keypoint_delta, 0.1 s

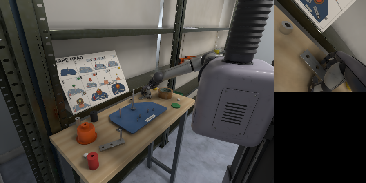R 69 472 938, 0 100 0, -62 0 79, 26, tips 13 13 91, 13 66 91, 5 37 63, -9 34 55. Base. Camera 1370, 1 41 91, 100 -2 0

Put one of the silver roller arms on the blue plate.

R500500500495500506504500494t501505500i500495500m500500500r500500500 B500500500
